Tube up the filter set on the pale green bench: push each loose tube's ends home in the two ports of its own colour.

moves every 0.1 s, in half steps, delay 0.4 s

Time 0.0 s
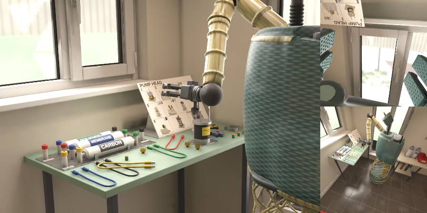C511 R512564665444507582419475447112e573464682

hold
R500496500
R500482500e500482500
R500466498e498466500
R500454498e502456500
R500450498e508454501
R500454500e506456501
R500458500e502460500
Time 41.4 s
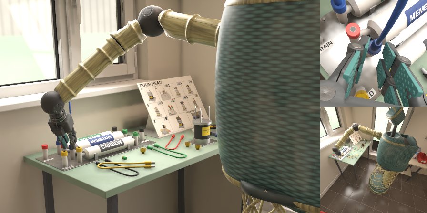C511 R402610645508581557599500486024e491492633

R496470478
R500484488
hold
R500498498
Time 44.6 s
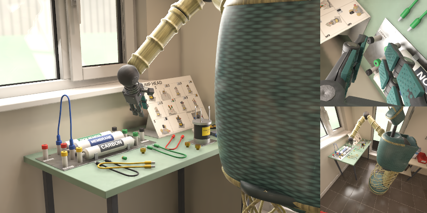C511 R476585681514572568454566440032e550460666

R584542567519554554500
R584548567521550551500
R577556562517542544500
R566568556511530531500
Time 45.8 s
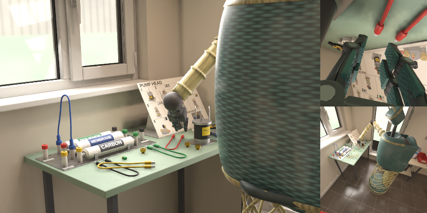C511 R521614718519565574403500524032e593490685

hold
R497496496
hold
hold
hold
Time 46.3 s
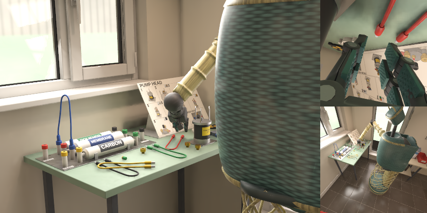C511 R522615718518565574403500524032e593490685

R500506502
R501516508
R501530516502500500500
R502538522
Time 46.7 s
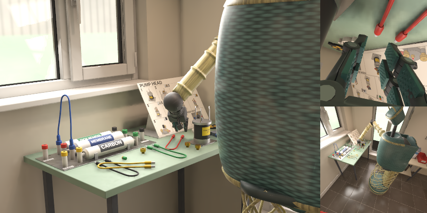C511 R521614718518565574403500524032e593490685

R503534520
R504524513
R501512508
R501506504
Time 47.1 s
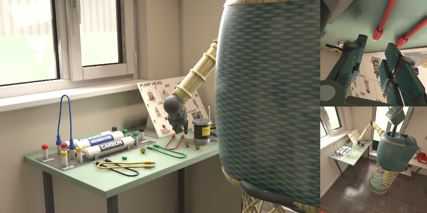C511 R522619721519564575403500524032e591492686

hold
R500500500
R500500498500500500468
hold
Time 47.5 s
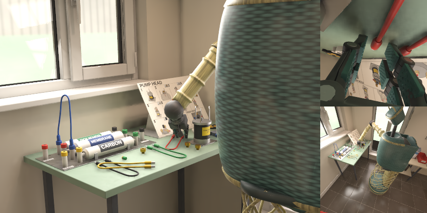C511 R522624724519564575403500524032e589495686

R500498498
hold
hold
hold
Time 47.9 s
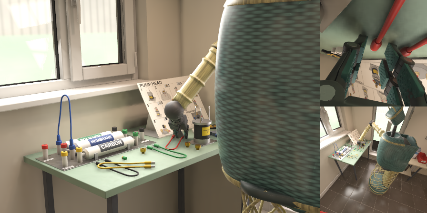C511 R522625724519564575403500524026e589496686

R500488498
R500476498
R500458500
R496442499
R480422499
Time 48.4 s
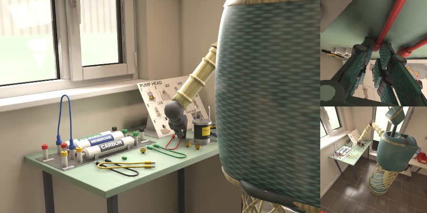C511 R522625724519564575403500524014e589496686

R465408500
R453398500
R449396500501496494500
R456402503498474478500
